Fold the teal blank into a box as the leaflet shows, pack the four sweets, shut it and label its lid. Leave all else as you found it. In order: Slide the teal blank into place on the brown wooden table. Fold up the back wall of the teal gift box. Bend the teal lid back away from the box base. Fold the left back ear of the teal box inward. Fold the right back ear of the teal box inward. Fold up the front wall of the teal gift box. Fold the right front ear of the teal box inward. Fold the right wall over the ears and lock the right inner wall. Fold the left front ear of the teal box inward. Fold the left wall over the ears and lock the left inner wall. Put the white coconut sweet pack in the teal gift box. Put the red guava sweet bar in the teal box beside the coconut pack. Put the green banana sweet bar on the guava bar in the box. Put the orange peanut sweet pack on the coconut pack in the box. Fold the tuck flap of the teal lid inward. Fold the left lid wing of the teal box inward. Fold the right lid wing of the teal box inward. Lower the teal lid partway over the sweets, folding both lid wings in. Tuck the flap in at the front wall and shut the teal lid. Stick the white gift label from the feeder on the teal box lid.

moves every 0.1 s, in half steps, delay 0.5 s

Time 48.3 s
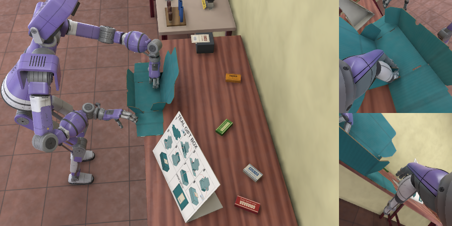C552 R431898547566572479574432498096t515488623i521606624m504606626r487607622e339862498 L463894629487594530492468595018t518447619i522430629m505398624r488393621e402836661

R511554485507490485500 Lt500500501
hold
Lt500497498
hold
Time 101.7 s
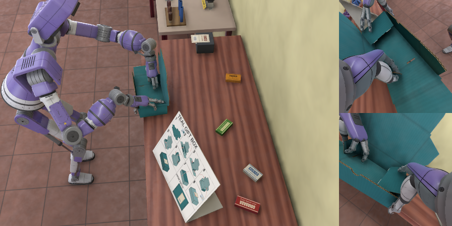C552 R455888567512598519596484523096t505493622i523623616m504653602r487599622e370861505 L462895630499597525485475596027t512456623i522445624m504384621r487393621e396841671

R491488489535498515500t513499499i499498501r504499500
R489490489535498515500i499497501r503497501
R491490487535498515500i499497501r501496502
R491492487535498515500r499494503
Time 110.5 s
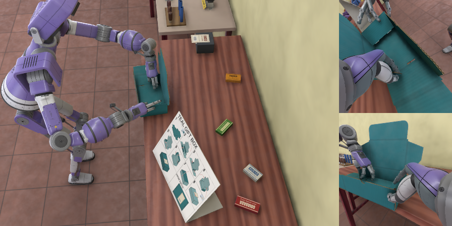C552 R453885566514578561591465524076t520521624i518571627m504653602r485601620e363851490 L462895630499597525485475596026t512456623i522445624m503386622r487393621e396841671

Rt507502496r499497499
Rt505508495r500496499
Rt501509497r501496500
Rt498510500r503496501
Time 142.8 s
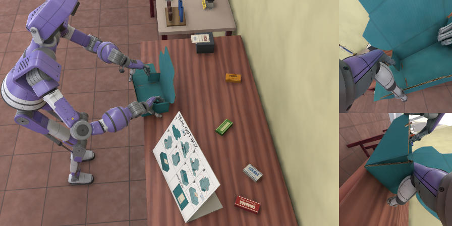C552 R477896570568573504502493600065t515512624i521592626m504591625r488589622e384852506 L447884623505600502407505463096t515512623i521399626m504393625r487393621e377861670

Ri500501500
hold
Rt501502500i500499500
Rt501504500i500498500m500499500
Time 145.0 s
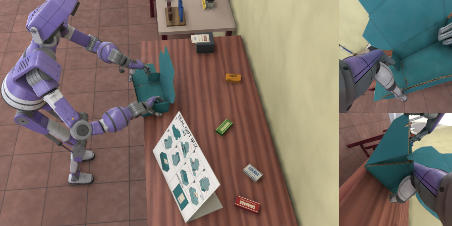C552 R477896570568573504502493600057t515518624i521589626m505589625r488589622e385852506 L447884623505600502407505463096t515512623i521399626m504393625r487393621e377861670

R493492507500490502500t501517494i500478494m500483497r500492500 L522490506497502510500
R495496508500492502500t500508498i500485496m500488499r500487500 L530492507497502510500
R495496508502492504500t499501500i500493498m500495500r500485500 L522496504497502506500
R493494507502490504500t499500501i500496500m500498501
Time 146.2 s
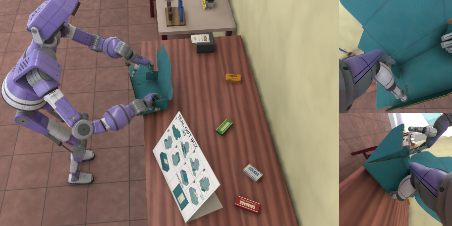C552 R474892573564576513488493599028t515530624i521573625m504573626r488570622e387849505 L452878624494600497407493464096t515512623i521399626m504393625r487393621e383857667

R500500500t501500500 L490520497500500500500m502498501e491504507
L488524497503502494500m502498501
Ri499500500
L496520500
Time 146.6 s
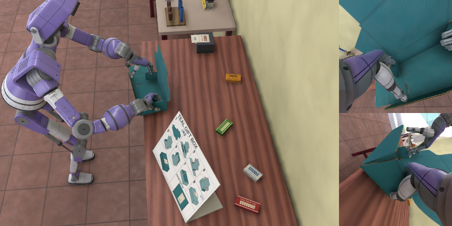C552 R474892573563576513488493599030t514528624i521574625m504572625r488568622e387849505 L450879624491600497407490464096t515512623i521399626m503396625r487393621e383857667

L498518500497500506500
Lm502500502
hold
hold
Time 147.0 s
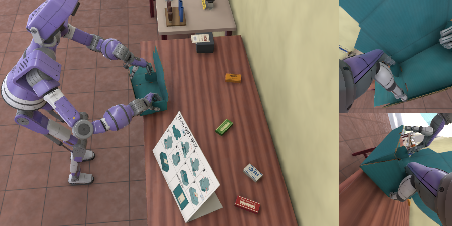C552 R474892574564576513488493599030t515528624i522575625m504572625r488568622e387849505 L449880623496600499407496464096t515512623i521399626m504393624r487393621e381858669

Rt500499500
Lm502501502
hold
Rt500501500
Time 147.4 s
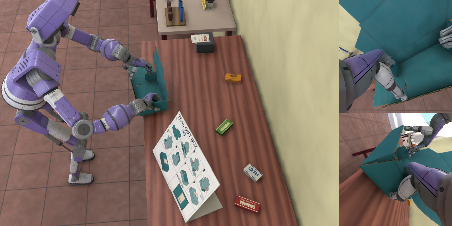C552 R474892573563576513488493599031t515528624i521575625m504572625r488568622e387849505 L449880623497600499407497464096t515512623i521399626m504393625r487393621e381858669

Rt500501500
hold
L498518502m501501501
hold
Lm501502501
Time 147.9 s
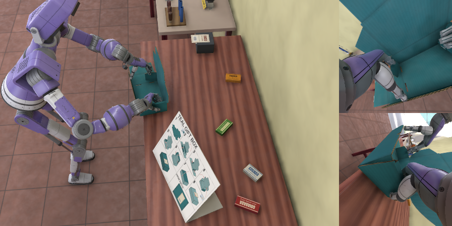C552 R474892573563576513488493599032t515527624i521575625m504572625r488568622e387849505 L449880623497600499407497464096t515512623i521399626m504393625r487393621e381858669

hold
hold
Lm500502502
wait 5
Lm501503501
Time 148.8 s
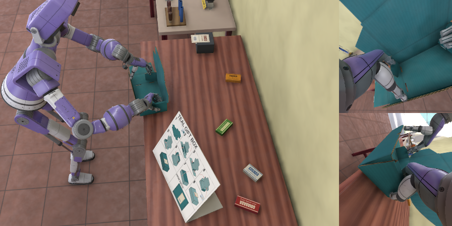C552 R474892573563576513488493599031t515527624i521575625m504572625r488568622e387849505 L449880623497600499407497464096t515512623i521399626m504393625r487393621e381858669

hold
hold
Lm501503502
hold
hold
hold
Lm500504502
hold
hold
hold
Lt500501500
Lt499511496
Lt498515493
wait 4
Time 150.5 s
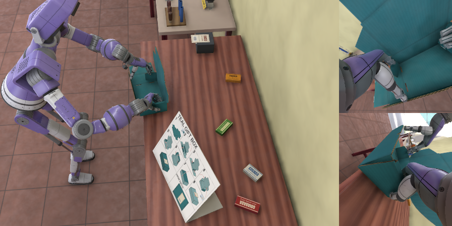C552 R474892573563576513488493599031t515527624i521575625m504572625r488568622e387849505 L449880623497600499407497464096t515513623i521399626m504393625r487393621e381858669

hold
hold
L492516505497512506500
L485516509500522500500
L485520507503516494500
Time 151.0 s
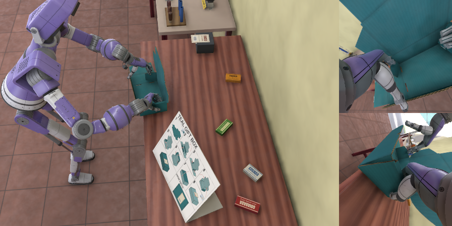C552 R474892573563576513488493599031t515527624i521575625m504572625r488568622e387849505 L449880623497600499407497464096t513527616i521399626m504393625r487393621e381858669

L490522501503506490500
L494524499503502486500
L496522500503498486500
L501518494501486494500
L505514486500474500500
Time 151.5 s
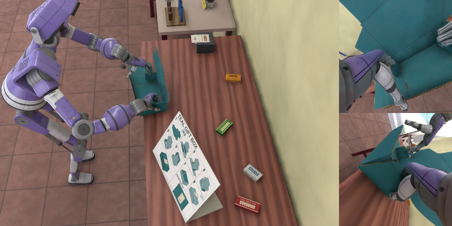C552 R474892573563576513488493599031t515527624i521575625m504572625r488568622e387849505 L448881624499600500404499471096t513527616i521399626m504392625r487393621e379858672

L510514483498468504500
L511512483498466504500t501497502
L513512487500466504500
L513512487500468504500t502497502
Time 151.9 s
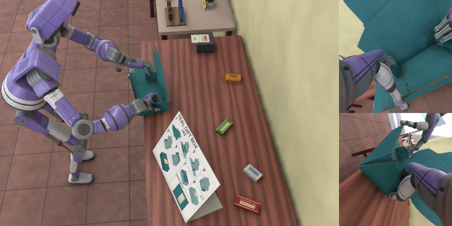C552 R474892573563576513488493599031t515527624i521575625m504572625r488568622e387849505 L447883625514599504405514473096t513527616i521399626m504392625r487393621e374861673

L509512491498480504500t502500501e515498471
L504512496t504500501
Lt506502500
hold
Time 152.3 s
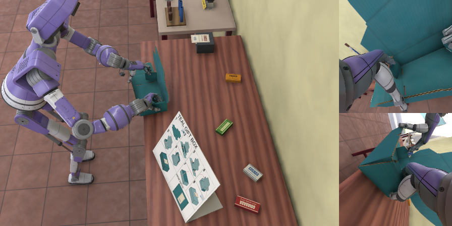C552 R474892573563576513488493599032t515527624i521575625m504572625r488568622e387849505 L449883621514599507414516452096t512527616i521399626m504391625r487393621e378863662

R502504500t501505499i500498500
R502512500496492496500t502515496i500492499m500496499
R504520498493486491500t504527491i500485497m500493498 Lt503500501i500499500
R502522498493488493500t505534486i500481495m500491497
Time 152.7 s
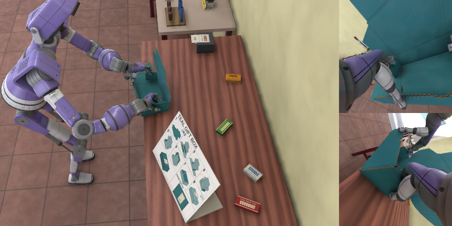C552 R474891573564576513488493599032t514526624i521575625m504571625r488568622e387849505 L451883620513599509420516443096t511521619i521399626m504390625r487393621e380862658

R502520502492494499500t506529488 Lt502501500
R500516504494498501500i500488496m500494498r500497500 Lt504506498m500508502
R500514502t507518493m500494499 Lt501504498m501507502
R500512500502500502500i499488496m500493498r500497500 Lt500504498
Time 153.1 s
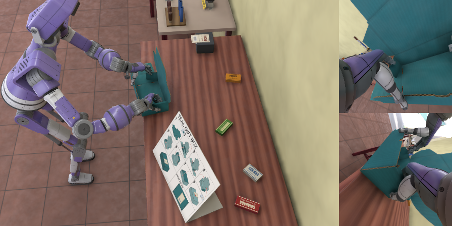C552 R474893573565575514484495599026t514530623i520571625m504569624r488568622e387850505 L451883620513599509420516443096t513525618i521399626m504391625r487393621e380862659

R500512496508500503500t507519492i499487496m500493498r500498500
R502512496510500503500t508520492m500492498r500497500
R502510496508500503500i500486495m501491497r500494498
R502510496506498503500t508520491i500486495m501490497r500493498
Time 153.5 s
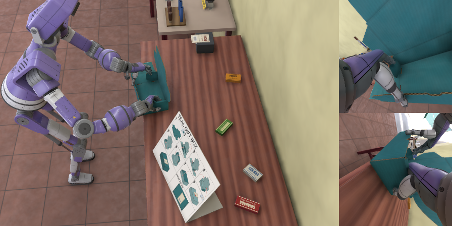C552 R475894572566574513481500598006t513543619i521563623m504564623r488567622e388849506 L451883620513599509420516443096t515521620i521398625m504390625r487393621e380862658

R502510496506498503500
hold
hold
Rt509519491m500490496
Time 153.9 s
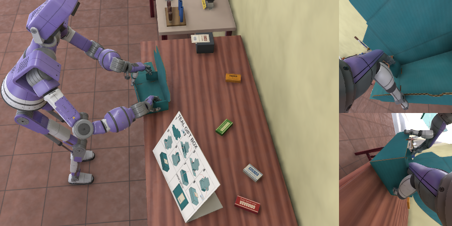C552 R475894572566574516481495598004t512544620i520562624m504564623r488565622e387850506 L451883620513599509420516442096t515525618i521398625m505391625r487393621e380862658

hold
hold
R502522498t509514495i499490497m500491496
R500532500t509509497i499493498m500492497
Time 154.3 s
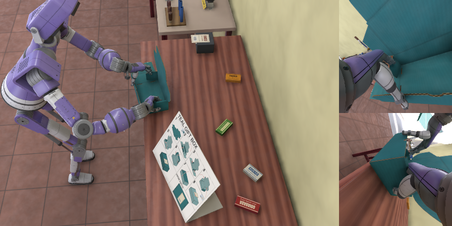C552 R475894572565574519481492598004t513544621i521562624m505563624r487565622e387851506 L451883620513599509420516442096t515525618i521398625m505391625r487393621e380862658

R500542498t504510496i500495498m500497499r500496499
R500552496t503509496i500498499
R500560496t503508497i500499500m500499500
R500566496t504507498m500499500
R506504499500500500500 L506504499500500500500
Rt505508498m500498500
hold
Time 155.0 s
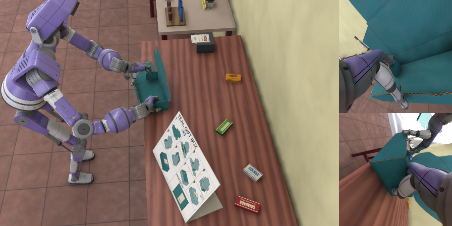C552 R475895572565574520481491598005t513542622i521560623m504562623r487564622e387851507 L451883620513599509420516442096t515525618i521398625m505390626r487393621e380862658

Rt503509497
Rt502510497i500498500
Rt502509497 L500498502500502504500
L496490506495512510500
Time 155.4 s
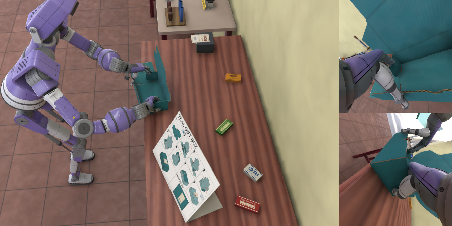C552 R475895572561577518483492598006t513541622i520561624m504563624r487564622e388851507 L451884620514599509420517442096t514525618i521398625m505397627r487393621e380863658

Rm500497499 L493478509491522515500
L495476516490528517500
L500480518492528517500
Rt501508497 L508486521493530515500
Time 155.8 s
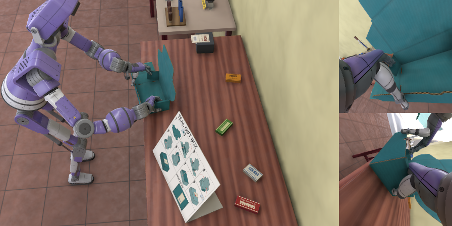C552 R476895572563576519482491598006t513541622i520561624m504562624r487564622e388851507 L451884620514599509420516442096t515525618i521398625m505397627r487393621e380863658

L514490521495528512500
Rm500498500 L511496515497516506500
hold
L500500500500500502500
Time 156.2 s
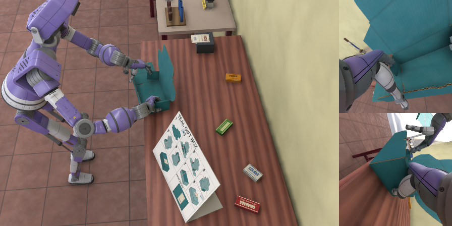C552 R476895572563576519482491598006t513541622i521560624m504562624r487564622e388851507 L450880622503600502410504456096t515525618i521398625m505397627r487393621e381860665

Rm500497499
L502502500500500500500
hold
L500502500
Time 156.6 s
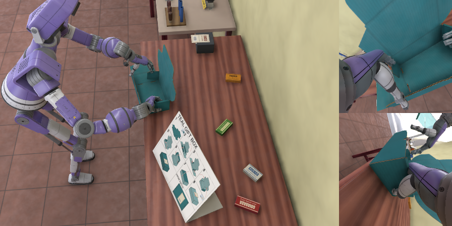C552 R476895572563576519482491598006t513540622i521560624m504562625r487564622e388851507 L451878626496600499405496470096t515525618i521398625m505397627r487393621e381858669

hold
Rt501508497
L498500500
L496500500
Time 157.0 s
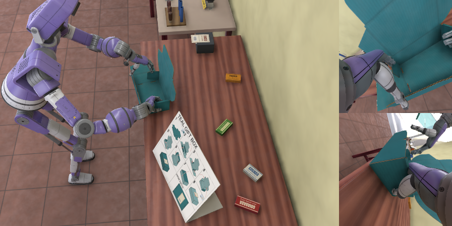C552 R476895572563576519482491598006t513540622i521560624m504562625r487564622e388851507 L452878626496600499405496470096t515525618i521398625m505397627r487393621e381858669

hold
Rt500508497r501498499
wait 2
L514502501500494500500
L524504502500490500500
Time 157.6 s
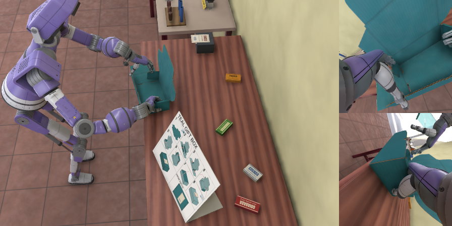C552 R476895572563576519482491598006t513540622i521560624m504562625r487564622e388851507 L451878626496600499405496470096t515525618i521398625m505397627r487393621e381858669

R500506500r500498500 L514506501498492502500
L500506500497498506500
L492506499497500508500
L492510497
Rr500497499 L490516495503498494500
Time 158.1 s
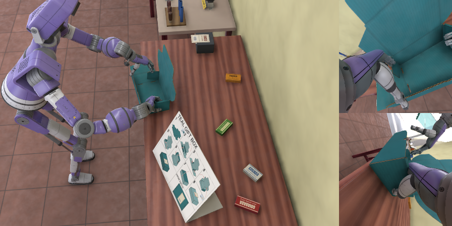C552 R476895572563576519482490598006t512540622i521560624m504562625r488564622e388851508 L453878626496600499406496467096t515525618i521398625m505397627r487393621e382858667

L490520495507498485500
L492522497508498481500e475512514
L494522497508498481500e477510514
L496518498505500488500
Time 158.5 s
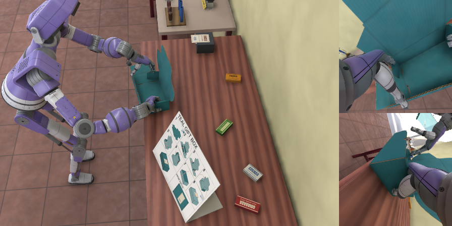C552 R476895572563576519482490598006t512540622i521560624m504562625r488564622e388851508 L453878626493600497406493466096t515525618i521398625m505396627r487393621e383858667

hold
Rr500498499 L500508500
hold
R500506500501500494500t500507498i500499500
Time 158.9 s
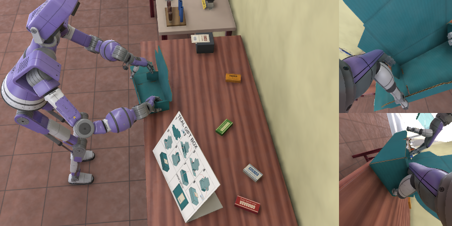C552 R476895572563576519482491598006t512540622i521560624m504562625r488564622e388851508 L452881625506600503407506464096t515525618i521398625m505397627r487393621e379860668

R498510500501500484500t500506498i501500500r500499500
R496514500500502474500t500505498m500498499
R494524499500502478500t499505498i500501500
R494536497t502505499m500499500r500497499
R492548497501498490500t502504499 Lt500499501
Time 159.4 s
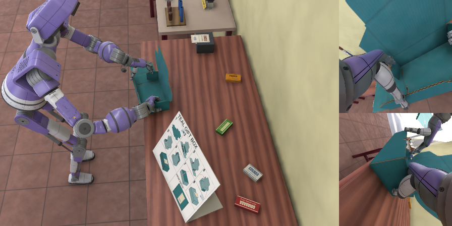C552 R476895572563576519482490598006t512540622i521560624m504562625r488564622e387851508 L451882625510599505407511464096t515525618i521398625m505396627r487393621e377861669

R492554497
R492556497499496490500
R504504498500500500500t502504499 L506502499500500500500t500502499
hold
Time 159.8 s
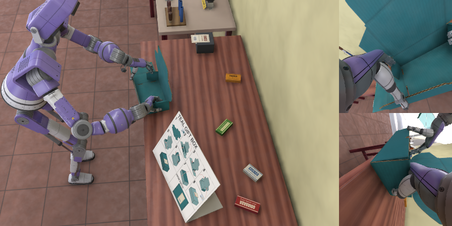C552 R476895572569570518483492598007t514540623i521561624m504562625r488564622e385852507 L451882625510599504407511464096t515525617i521398625m505396627r487393621e377861669

L504502498
Rr500498499 Lt500499500
hold
R496504502503502494500t501508497i500498499m500498499 L502504502500502502500
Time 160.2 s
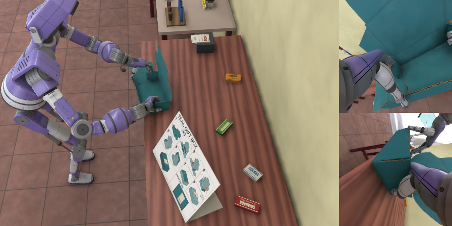C552 R476895572569570516482494598007t514539623i521561624m504562625r487563622e387851507 L451882625510599504407511464096t515523618i521398625m505395627r487393621e377861669

R488504503502506496500t501515494i500494498m500496498r500497499 L503504508500506502500
R480504504500510496500t501517493i500493498m500495498 L503506512500510502500t500499501
R477504508500512496500i500495499 L505506514500514502500t500498501
R475504510502512496500 L505504514500514502500
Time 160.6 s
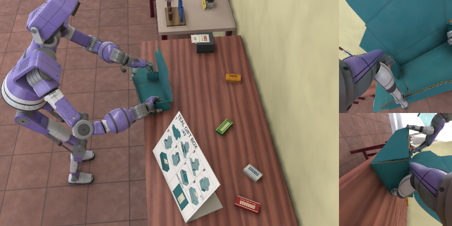C552 R477895572568572517484492598008t515539623i521562624m504562625r487564622e386852507 L451882625511599504407512464096t515524618i521398625m505396627r487393621e377861669

R477504510502512496500r501497499 L505504514498514502500
R475504510500512496500 L505504514498514500500
R475504510500512496500e476510494 L505506514500514500500
R479504508500512496500e478510496 L503504512500512502500t500498501
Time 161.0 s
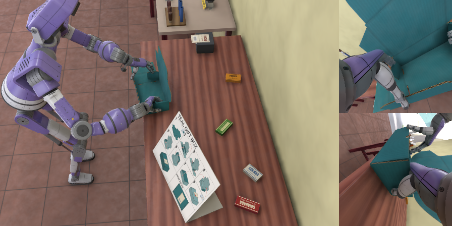C552 R475895572569571513490492599006t515540623i521559624m504561625r487564622e383853505 L452882627511599504406511469096t516524618i521398625m505396627r487393621e376860672

L501504506
R496504504
Rm500496499
hold
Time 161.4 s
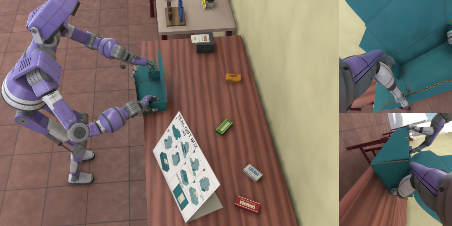C552 R470895573570571507499492600006t515540623i521559624m504561625r488563622e379855504 L453882629511599503403512479096t515524618i521398625m505396627r487393621e374858677

Rt501510496i500498499m500498499r500498500 L500498502
Rt500502500i500499500m500500499r500499500 L496482502
Rt500499500i500501500m500501500r500501500 L494472505500502502500
Rt500499500i500502500m500502500r500502500 L493476511498506502500
Rt500498499i500503500m500502500r500503500 L494486526498510504500
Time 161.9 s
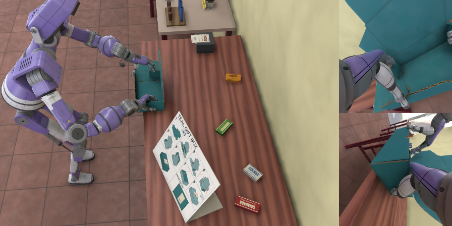C552 R468895574570571504503492600006t515540623i521559624m504561625r488564622e378855504 L453882631511599502402511482096t515524618i521398625m505396627r487393621e374858678

Rt500498500i500503500m500503500r500503500 L490492541497516508500
R500502502t500489500i500508501m500507500r500507500 L489494553495520510500
R498494502t501483501i500514501m500512500r500511500 L487496557493520509500e469468562
R500484504t501479501i500519501m500516500r500515500 L490498549495518508500
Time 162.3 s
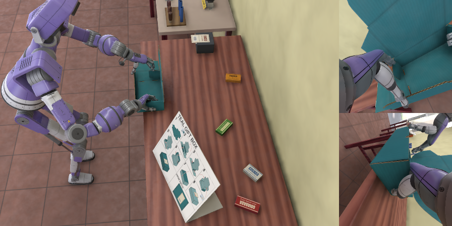C552 R468895574570571504503491600008t514538624i521560624m504562625r488564622e378855503 L452878631510599502402510483096t516522619i521398625m505397627r487393621e374856680

R500478504t500480501i500520501m500517501r500516500 L494498528498510504500
R502480502t500484500i500515500m500513500r500513500
R500490500i500507500m500507500r500506499
Ri500501500
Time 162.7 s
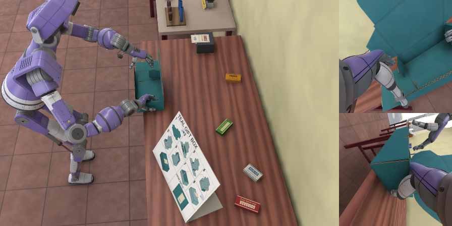C552 R468895574570571504503491600021t514531623i521566624m504568625r488570622e377855503 L450876640505600498400505495096t515522619i521398625m505397627r487393621e369851691

hold
hold
hold
hold
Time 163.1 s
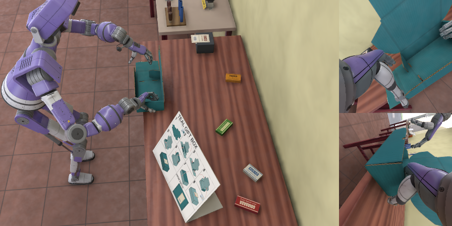C552 R468891575571570504503491600065t515508624i521589625m504587625r488588622e378855503 L449876645503600496400503502096t515522619i521398625m505397627r487393621e367849694

R498500500
hold
R498500500
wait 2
R494470503499502516500 L512522525498512502500t500491504m499498498r500503500
R488442505497504532500 L522546552498522502500t500483506i500506500m499504498r500508500
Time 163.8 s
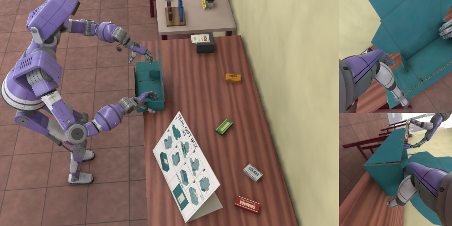C552 R468891575571570504503492600068t515505624i521588626m504588625r488589621e377855503 L449876645502600497400503501096t515522619i521398625m505397627r487393621e367849694

R487432509497508538500 L526556566498528502500t499480505i500511500m499509499r500513500
R485444515499512536500 L525554564498528502500i500511500m500511500r500513500
R484456527503520532500 L527552563496526500500t500489500i500503500m500511500r500506500
R483472537504526526500 L525550560496524500500t500497500i500503500m500504500r500505500
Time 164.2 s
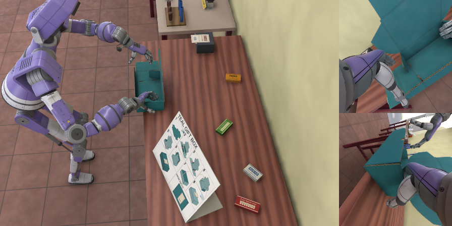C552 R467891575570571504503492600068t515505624i521588626m504588625r488589621e377855503 L449876645502600496400502502096t515522619i521398625m505397627r487393621e367849694

R480482542504528522500 L518550544498518500500t500497500m500503500
R480486544506532523500 L512548527500510500500t500498500i500500499
R480488544506532523500 L505544508t500487500i500504500m500504499
R480488546506532521500 L500534502t500498500i500501500m500501500
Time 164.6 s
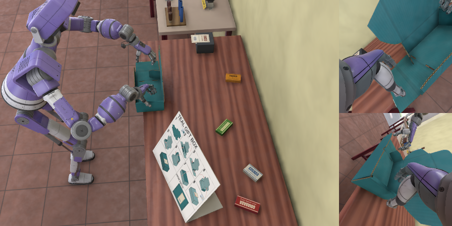C552 R464878577550587499512495599068t515505624i521588626m504588625r488589621e385850504 L454888659499600495403501522078t515501625i521409626m504407626r487408621e364846699

R480490550506532521500 L496526500t500492500i500506500m500502500
R483494557506534519500 Lt500500499i500499500m500499501
R484496567507534517500
R482498575509534513500 Lt500499500
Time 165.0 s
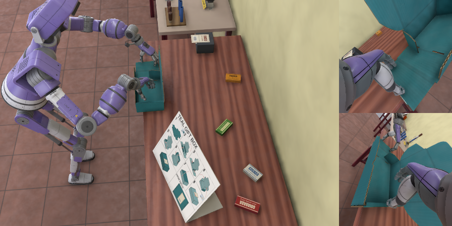C552 R458874587531595493537495593068t515505624i521588626m504588625r488589621e391852514 L458898667499600493406501533068t515495625i521411625m504412625r487411621e365846698

R481502587509536511500 Lm500498501
R480506593509536509500e512504575 Lm500497501
R480508599509536507500e511498577 Lt500498501
R480508597509538507500 Lm499497502
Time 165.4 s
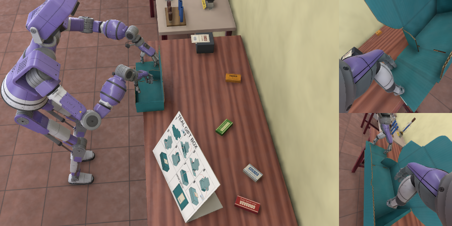C552 R453873598516598492559498581068t515505624i521588626m504588625r488589621e394855527 L459898666499600493406502533068t515496624i521413626m504413624r487411621e365846698

R480508597509536507500 Lt500497501m499496502
R480508599509536507500e496492590
R480508597509536507500e512474575
R480506591510536505500e519462564
